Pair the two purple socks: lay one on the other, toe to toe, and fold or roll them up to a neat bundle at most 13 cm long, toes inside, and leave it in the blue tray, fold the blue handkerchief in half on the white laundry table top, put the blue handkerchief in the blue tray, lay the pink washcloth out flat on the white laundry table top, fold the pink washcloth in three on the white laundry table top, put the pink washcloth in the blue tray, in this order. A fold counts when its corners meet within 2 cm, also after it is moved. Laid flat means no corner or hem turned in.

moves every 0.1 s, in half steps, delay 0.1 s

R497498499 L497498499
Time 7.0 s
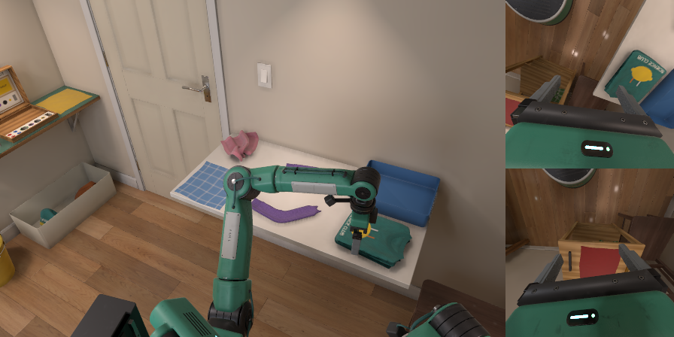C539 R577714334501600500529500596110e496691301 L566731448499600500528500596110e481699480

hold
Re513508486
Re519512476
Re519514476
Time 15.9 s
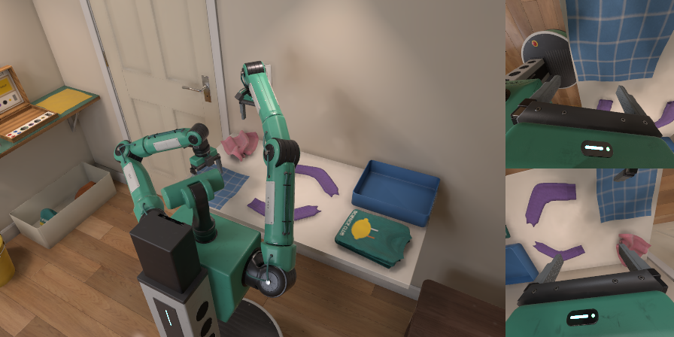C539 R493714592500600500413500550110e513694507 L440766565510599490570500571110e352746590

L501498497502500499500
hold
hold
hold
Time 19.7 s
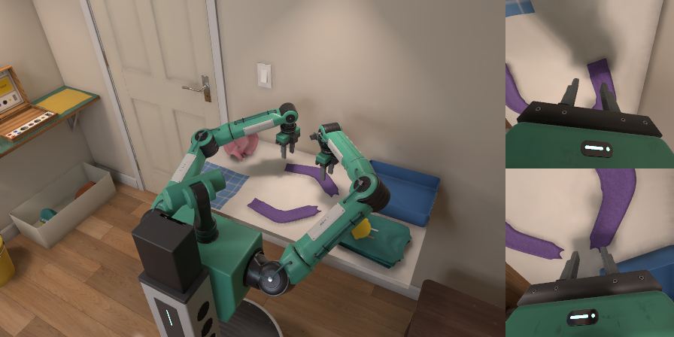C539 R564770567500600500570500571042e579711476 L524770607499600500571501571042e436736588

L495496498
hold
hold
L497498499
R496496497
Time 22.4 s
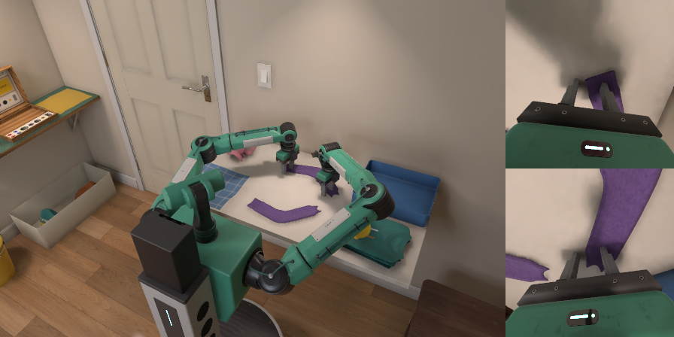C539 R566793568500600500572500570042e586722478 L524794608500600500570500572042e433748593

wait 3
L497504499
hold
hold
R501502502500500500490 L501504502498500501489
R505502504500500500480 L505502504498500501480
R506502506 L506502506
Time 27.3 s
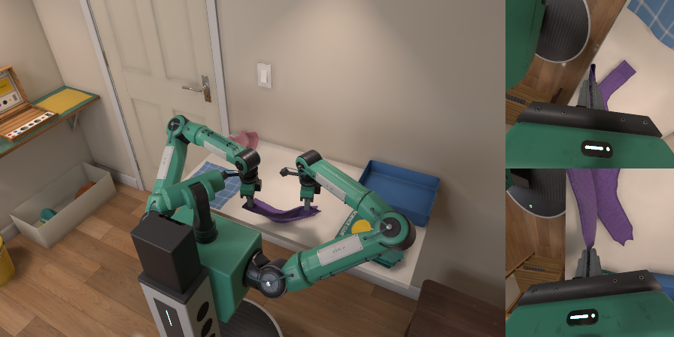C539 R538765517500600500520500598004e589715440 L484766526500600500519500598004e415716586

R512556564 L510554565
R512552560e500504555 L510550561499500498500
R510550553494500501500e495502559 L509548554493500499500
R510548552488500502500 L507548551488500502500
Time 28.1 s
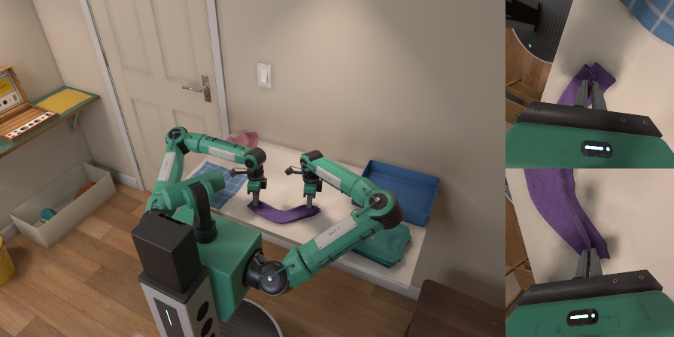C539 R544788542497599485519515597004e588720468 L488789551497599485518516597010e407740598

R503512523 L503512523
R502502517500500500540 L502502517500500500515
R503494514 L503494514
R503486514 L501488515
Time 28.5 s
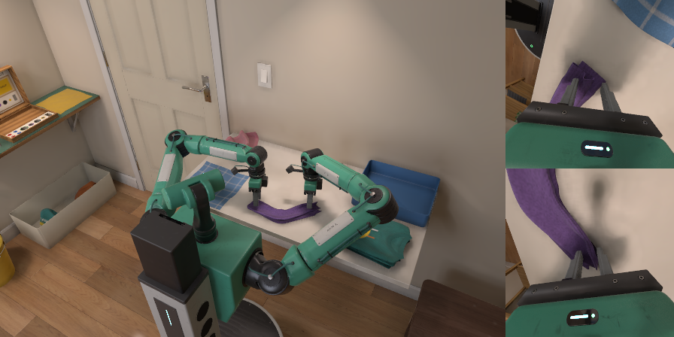C539 R545789546496599483519517597044e587721473 L489790555496598483518518597044e406742599

R502470517e489486513 L502472517
R503458514500498500504 L499456523
R506462506502494504500 L483458545502504499500
R508476498504488507505 L466470573505510497500
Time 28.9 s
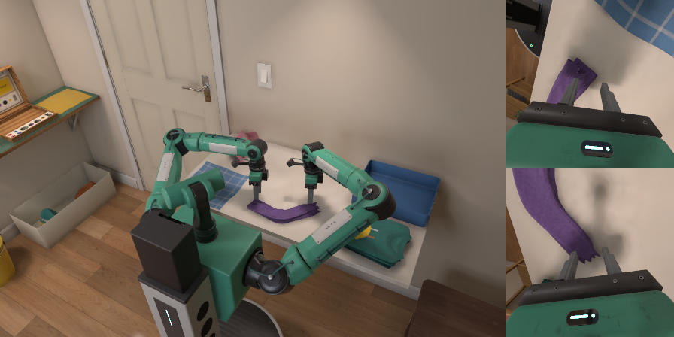C539 R546782549496599484517517597048e585718474 L488783562497598483519517597044e403740599

R511482494506486511500 L458478591505512497500e443506503
R511484492508484511504 L454478595506512499500e439502501
R513486491508484511500 L452478596508514498500
R512488489506482511504 L452480596508514498500
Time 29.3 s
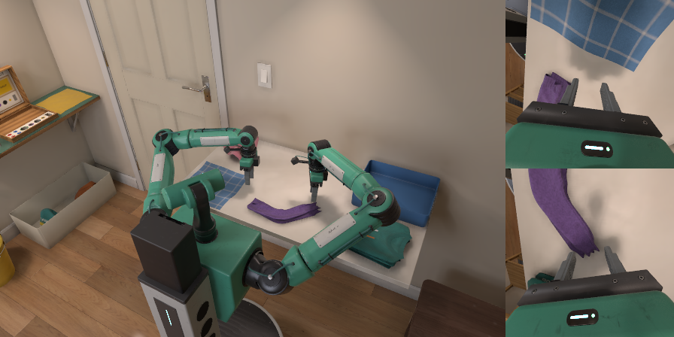C539 R548780548490599487506513599056e588721470 L479779579497599487527514595044e393741599

R510488490506482511500 L452480596508514498500
R513488491506484511505 L453480598508514498497
R513486491506484511500 L451478599508514498500e460498494
R512486489506484511504 L452480596506514499500e462480489
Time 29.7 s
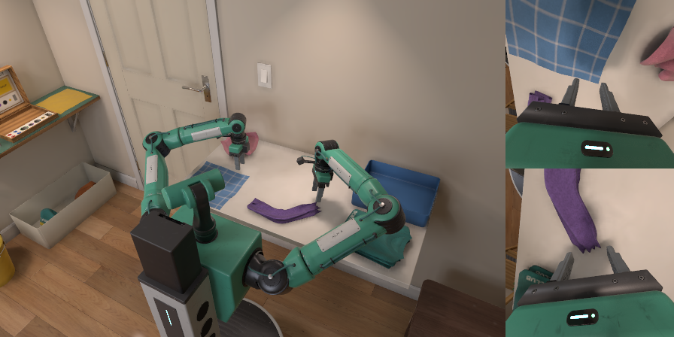C539 R552777546483598490491508599065e592725464 L467775603498600492539508592041e379743598

R510486490506482511500 L452478596508514498500e467482488
R512486489508482511505 L452478596508514498500e477496494
R513488491508484511500 L453480598508514498500e482502496
R511488492506486511500 L455482590508512498500
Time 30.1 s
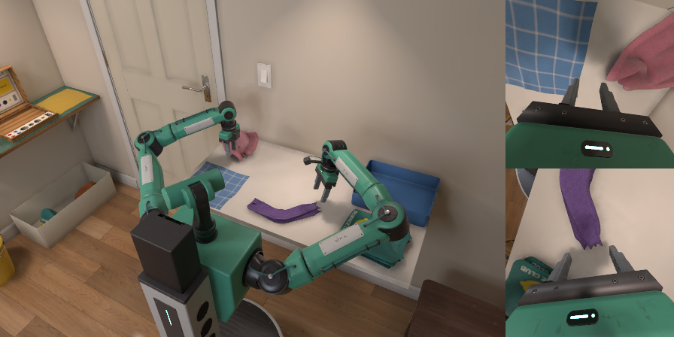C539 R554774544476597493478502597074e595729459 L457771624500600497549503587041e373741596

R506492494503490505500 L470488555
R501496497501496502500 L489494517503502501500
hold
hold
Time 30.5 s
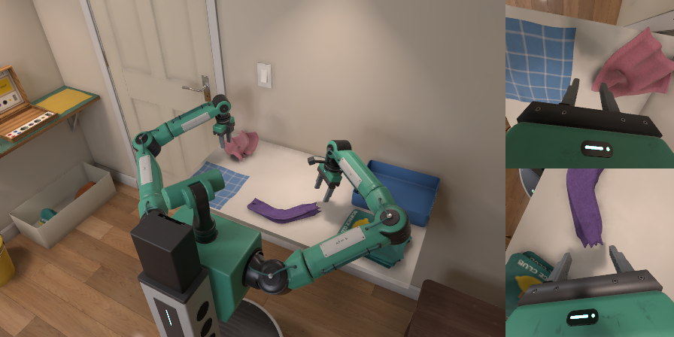C539 R555773543473596493473500596074e595730458 L453769631500600499551501586041e372741596

hold
R499498498
R495522498498500505500e503506505
R487562500497500515500e510528510
R482584501496500518500e514542513
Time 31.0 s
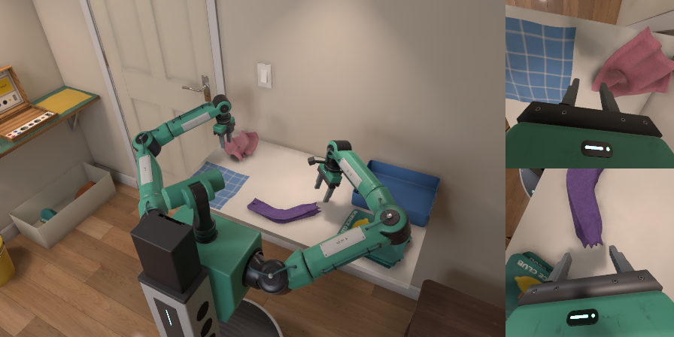C539 R554777543471595492473500596074e596732459 L453769631500600500551501586041e372741596

R483574498497500511500
R484550495
R486530496
R489518497500500500483 L499498498
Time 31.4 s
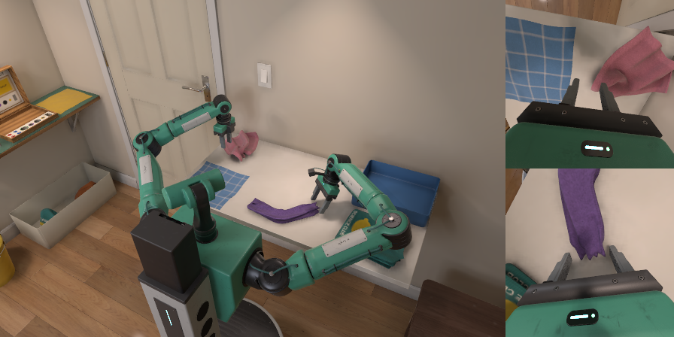C539 R551791543464593490473500596074e598738460 L453769631500600499551501586041e372741596

R492506498
R493502495500500500474
R492502493
R493502495500500500480
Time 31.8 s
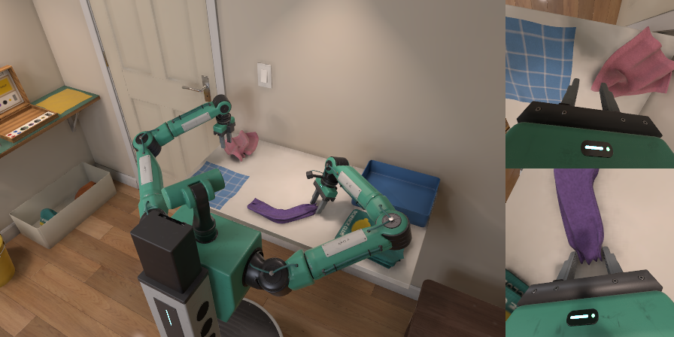C539 R550793543464593491474500596038e598738460 L453769631500600499551501586041e372741596

R491502496
R492502498498500501479
R491502496
R491502496
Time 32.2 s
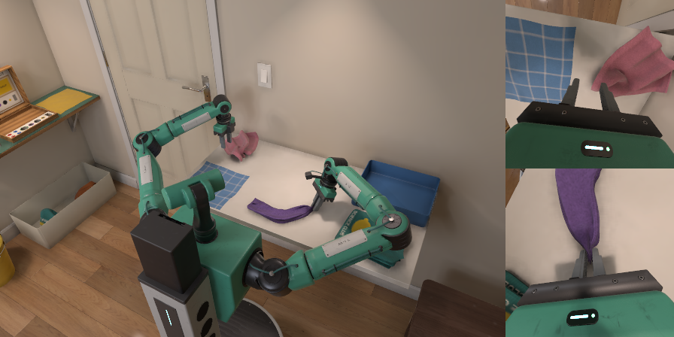C539 R549793543464593490473500596007e598738460 L453769631500600499551501586041e372741596

R491502496
R488496495503502496500
R481484494504506486500
R474470494507510476500e483456502
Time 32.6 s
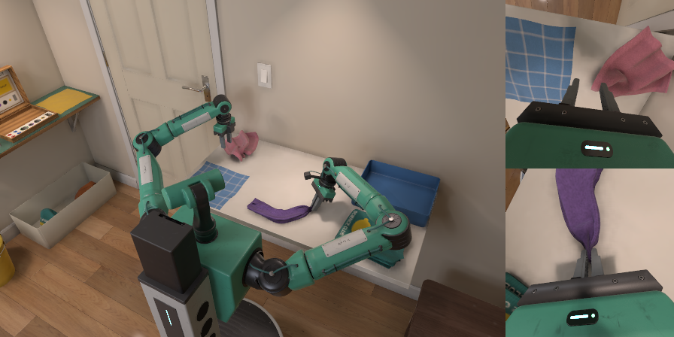C539 R547792542466594491475500597007e597736460 L453770631500600499551501586041e372741596

R468462495508514468500
R462462493506514465500
R459466490504514466500
R454472491504514466500
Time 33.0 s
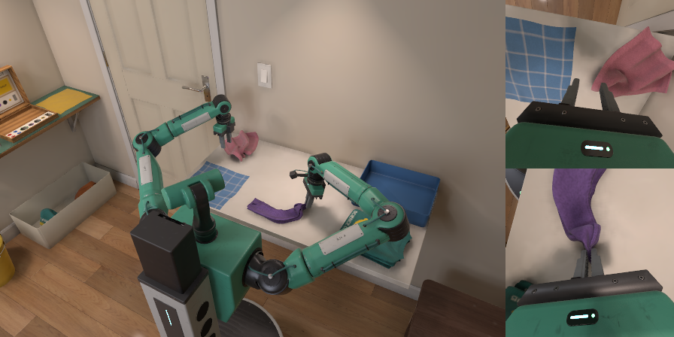C539 R540785541489599498484500599007e591723462 L453769631500600499551501586041e372741596

R451478490506516465500
R449484489506516465500
R447490490507514467500e435432544
R450498491509514466500
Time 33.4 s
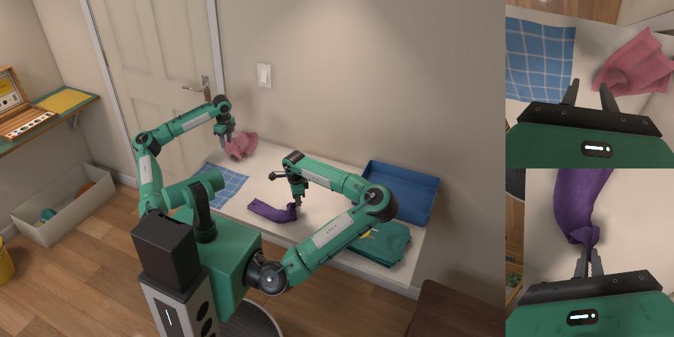C539 R529781539514599503495498600007e579709470 L453769631500600499551501586041e372741596

R451506490510514468500
R454512491510514468500
R460518492512514467500
R464522492512514467500
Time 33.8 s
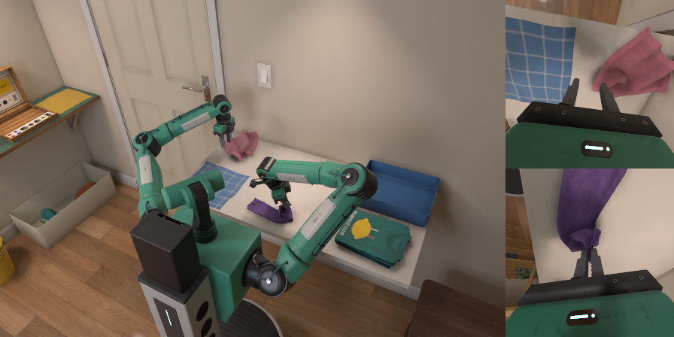C539 R518783538539592507504491600007e562697481 L453769631500600499551501586041e372741596

R468526492513512468500
R478522493512510475500
R491510496507504487500
R498502496
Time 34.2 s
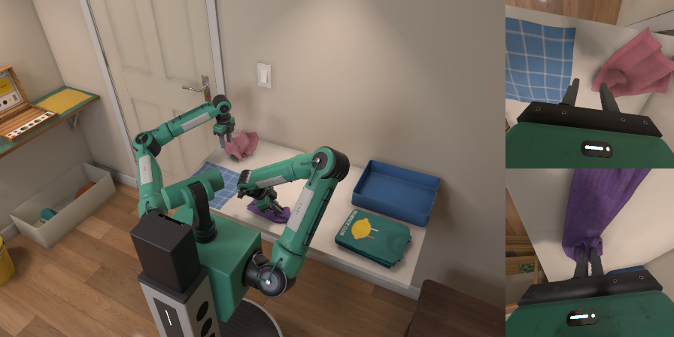C539 R512787537558581510509481598007e546692490 L453770632500600499551501586041e372741596

hold
hold
hold
hold
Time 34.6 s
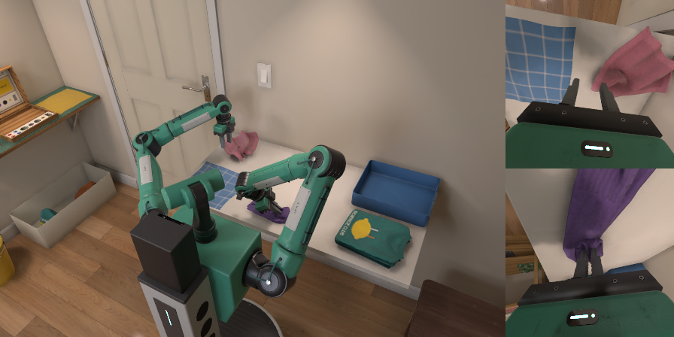C539 R512787537558581511509481598007e546692490 L453770631500600499551501586041e372741596

hold
R495500498500502500514e493498504
R488500499500502500528e486498508
R478498501500500500500e482498512
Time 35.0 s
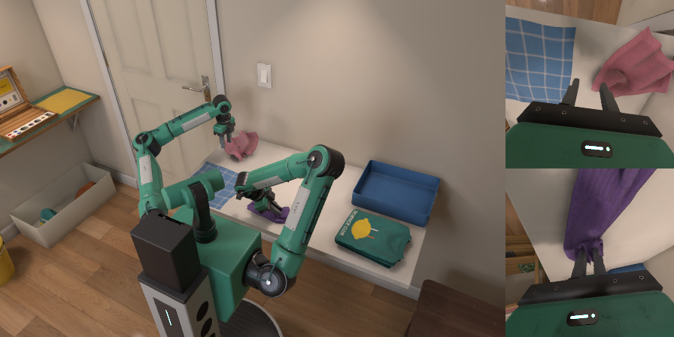C539 R511788537558581510509481598034e544691491 L453770631500600499551501586041e372741596

R470496503500500500506e479498516
R462492505e472498520
R454486507e467496518
R454468507e470490507
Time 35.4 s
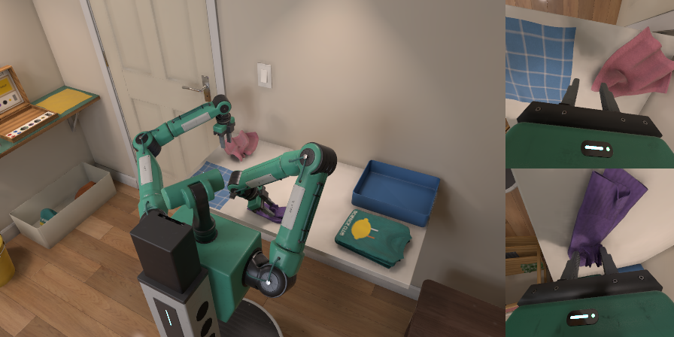C539 R503786538558581510509481598040e538691494 L453770632500600499551501586041e372741596

R457454505501500502504e476488497
R465452507499504503500e483490498
R469460514498512505508e485498506
R471476527497522511500e488508520
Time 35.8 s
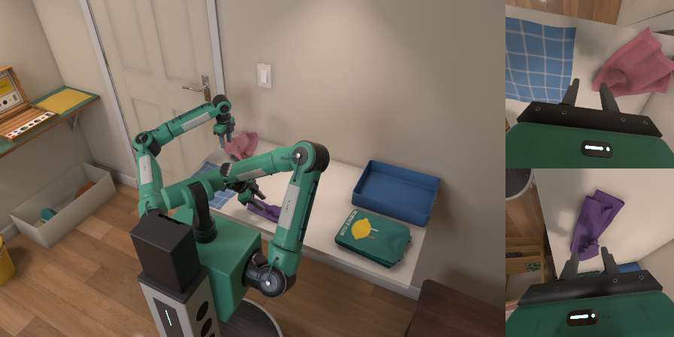C539 R494777540557582507514482597052e533688494 L453769631500600500551501586041e372741596

R472490533495530516509e491518530
R473496535495532516500
R475496534495534516509
R475496534495534516500
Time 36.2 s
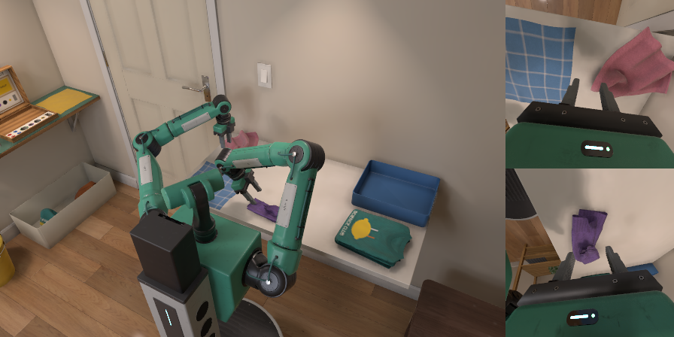C539 R488775548546588491538489592070e531692500 L453770632500600499551501586041e372741596

R473496535495532516508
R473496535495532516500
R477498533497532515500
R485498519498520510500
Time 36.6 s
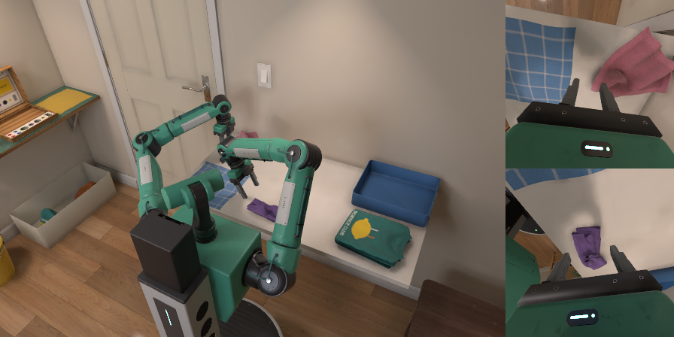C539 R483775555534592479557498582078e530696506 L453770632500600499551501586041e372741596

R496498505
hold
hold
hold
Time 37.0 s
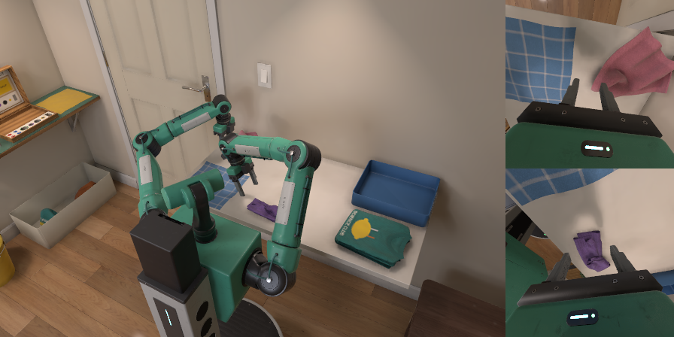C539 R482775557530593477562500578078e530698508 L453770632500600499551501586041e372741596

hold
hold
R503498496
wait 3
R496540493e496510514
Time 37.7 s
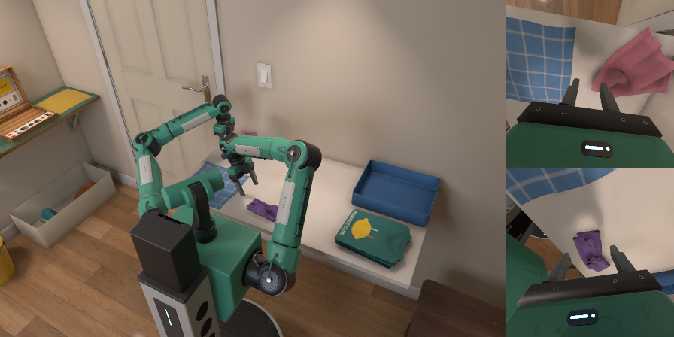C539 R482775557530593477562500578078e530698507 L453770632500600499551501586041e372741596

R495578487e495522525
R500580487e500526525
R505558488e505522518
R509536491e508514511
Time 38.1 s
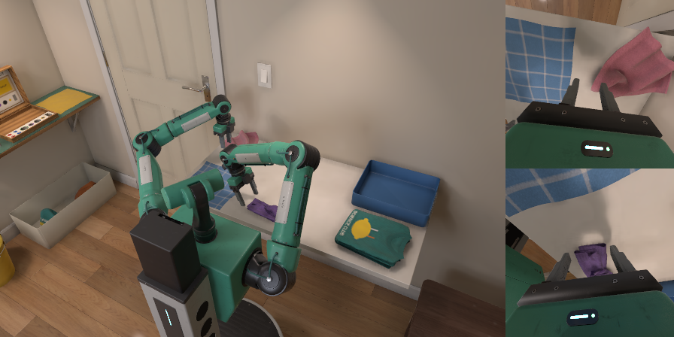C539 R482790555530592477562500578078e530702512 L453770632500600499551501586041e372741596

R509522491501500502483e508508507
R507510492
R505506493500500500466
R507504492
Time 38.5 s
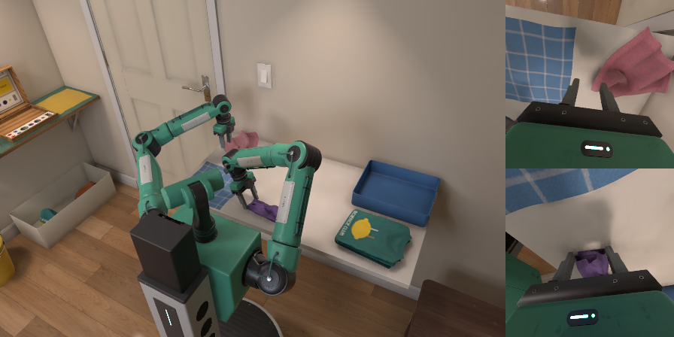C539 R483792554529593477562500578045e531702512 L453769631500600499551501586041e372741596

R508504494500500500477
R510504493
R510504493497500499490
R510504493497500499490
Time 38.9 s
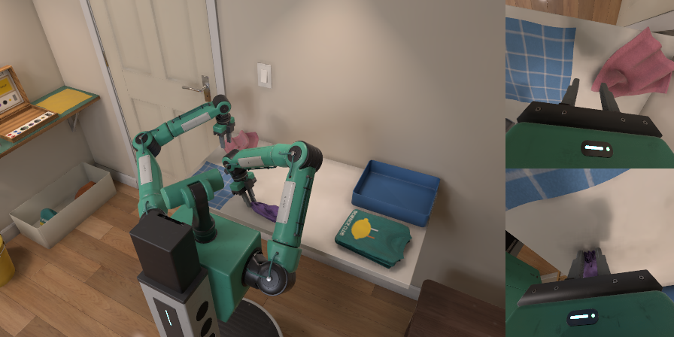C539 R484792553529593478562500579017e532702511 L453770632500600499551501586041e372741596

R509504491499500498493
R508504489499500498494
R508502489500500500500
R512496489505500504500
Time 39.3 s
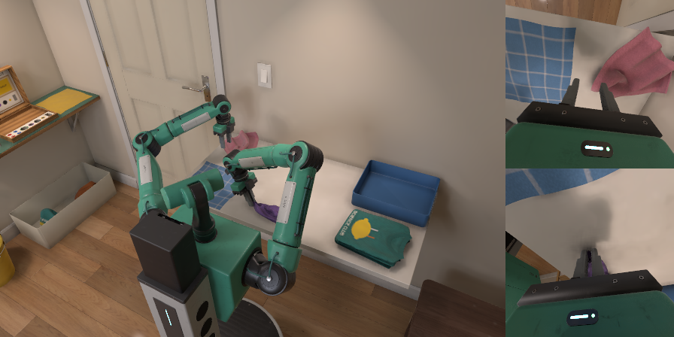C539 R485792553529593478562499579008e533702510 L453770632500600499551501586041e372741596

R517484486510498510500
R519470485517496518500
R524460485522494524500
R529460482521494527500
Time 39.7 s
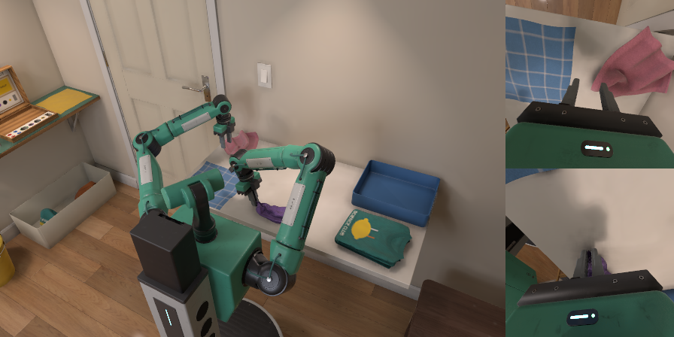C539 R489788550520597487560498580008e541700504 L453769631500600499551501586041e372741596

R534462479519494531500
R538468477517496532500
R539474475517496532500e593528420
R539482475517494532500
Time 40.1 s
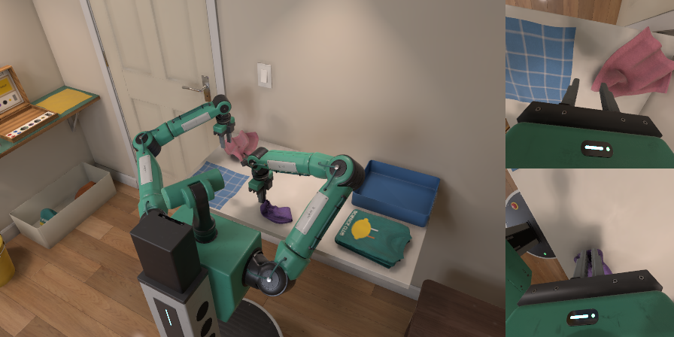C539 R497781546495600503557500582008e567703484 L453770631500600499551501586041e372741596

R539488475519494531500
R540496476519496531500
R538502477519496531500
R534508479519496531500
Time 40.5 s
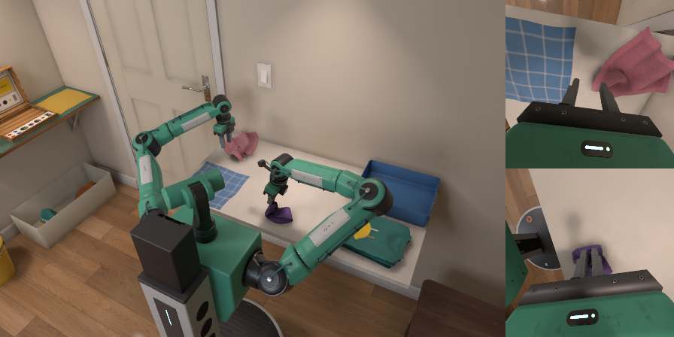C539 R506779541472595516554502584008e586715466 L453769631500600499551501586041e372741596

R531514481519496531500
R526522481519494531500e551578430
R521524484519496526500e541574437
R513514491511498517500e523548463
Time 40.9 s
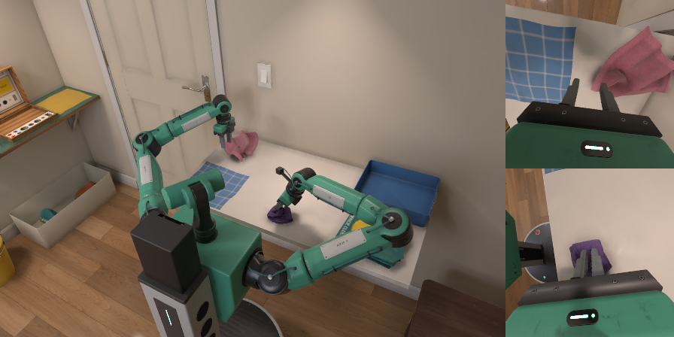C539 R512784537451583528551501586008e597732451 L453769631500600499551501586041e372741596

Re509520488
hold
hold
hold
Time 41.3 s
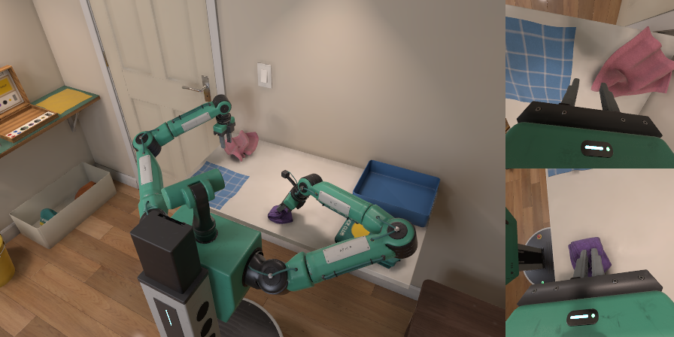C539 R512784537449581529550501587008e598734449 L453769631500600499551501586041e372741596

hold
hold
R497500499
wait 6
R504500495500500500516
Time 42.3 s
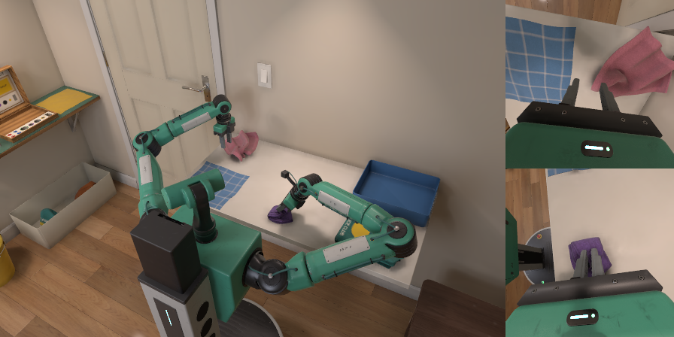C539 R512784537449581529550501587008e598734449 L453769631500600499551501586041e372741596

R509500491500500500531
R517500486
R525496484500500500511
R533490480
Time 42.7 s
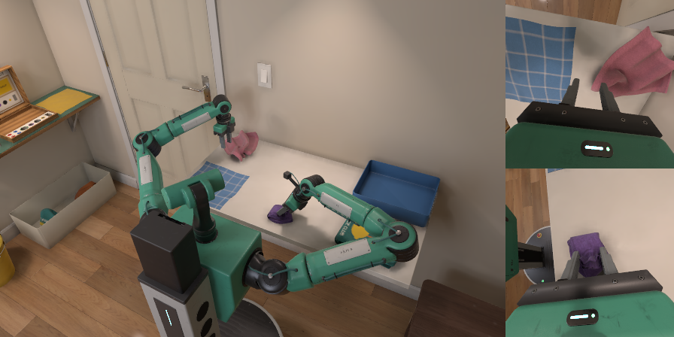C539 R516784535449581529550501587046e599737445 L453769631500600499551501586041e372741596

R535482477
R525464482
R511446492501500497510e493484488
R502450499494500489500e487460514
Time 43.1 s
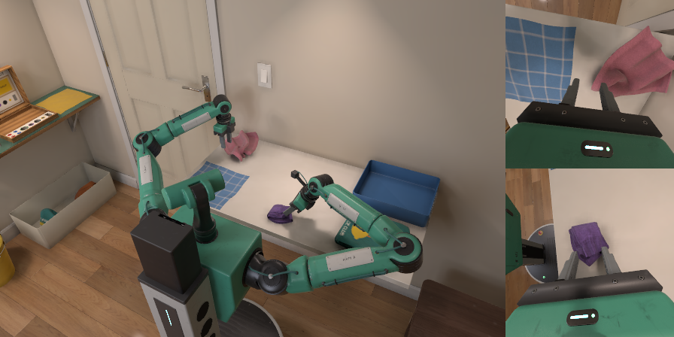C539 R522777532449581529550501586056e600738438 L453769631500600499551501586041e372741596

R496466502489500479513
R491480505485498472500
R491488505483500468513
R490492503480500467500
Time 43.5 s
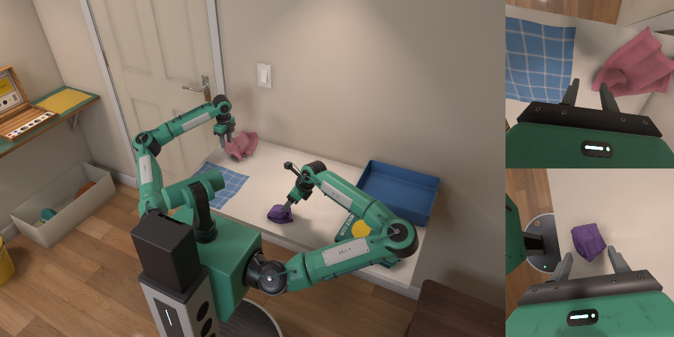C539 R520772533466592519550500587082e595725448 L453770631500600499551501586041e372741596

R490492503479500466513e454430563
R490492503481500465500
R488490504482500467513
R491490505483500468500
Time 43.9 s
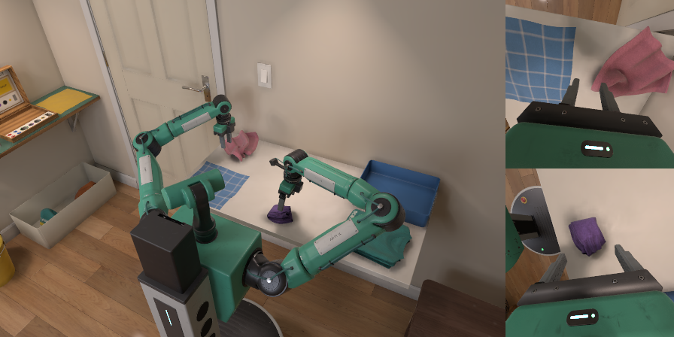C539 R518771534490599506550500587108e584711460 L453769631500600499551501586041e372741596

R493492504483500468500
R494494501490500481500
R496498497496500493500
hold
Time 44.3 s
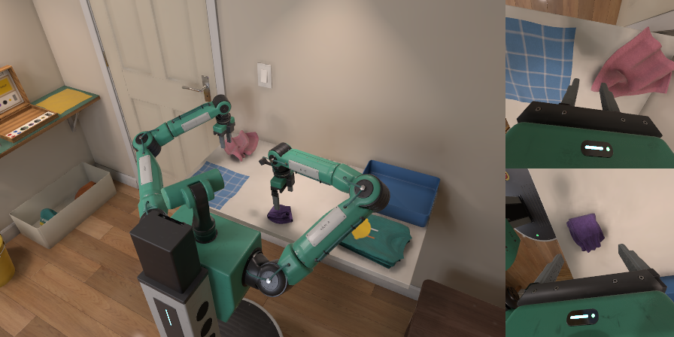C539 R517770535505600497550500586108e577705468 L453770632500600499551501586041e372741596

hold
R487522500500484500500e496502518
R474546503499470498500
R472558503498464496500
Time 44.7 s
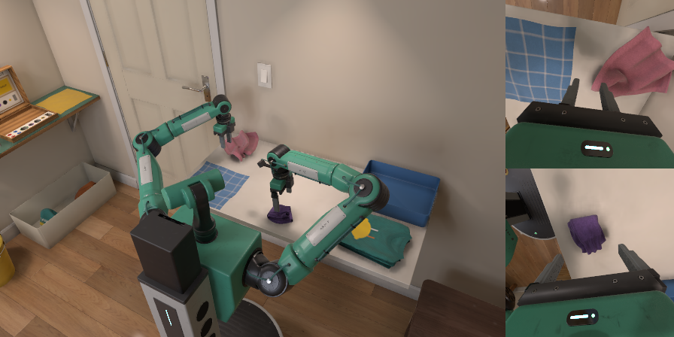C539 R515773535506600497543500590108e576705469 L453769631500600500551501586041e372741596

R474556503498466496500
R484554500499478498500
R494552497502490499500e499514523
R500552496
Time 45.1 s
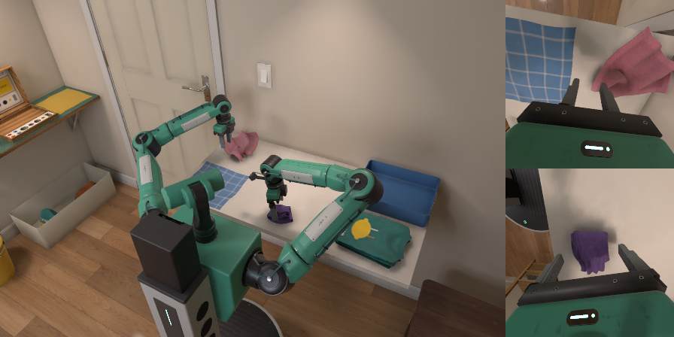C539 R511787535509600498524500597108e575709479 L453770632500600499551501586041e372741596

R501546497500500500493
R504530498
R505510497500500500474
R507504496
